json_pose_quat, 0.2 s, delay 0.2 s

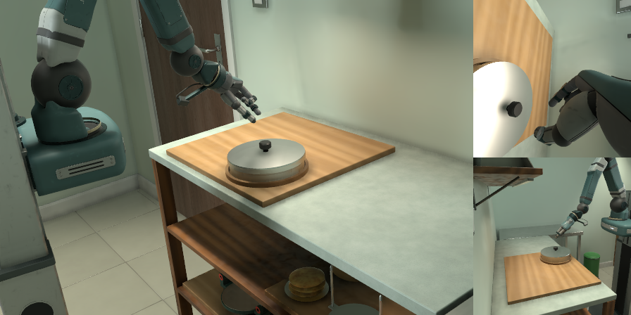R 507 65 177, 47 -40 -79, 65 76 0, 26, tips 15 18 124, 15 75 125, 6 44 74. Camera -67 -1126 606, 37 85 -38, 90 -43 -10
{"arm": {"position": [0.507, 0.065, 0.177], "rotation": [0.306, 0.327, 0.887, -0.111], "gripper": 0.026, "thumb": [0.015, 0.018, 0.124], "index": [0.015, 0.075, 0.125], "middle": [0.006, 0.044, 0.074]}}

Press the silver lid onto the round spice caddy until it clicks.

{"arm": {"position": [0.505, 0.064, 0.183], "rotation": [0.305, 0.327, 0.887, -0.112], "middle": [0.006, 0.043, 0.073]}}
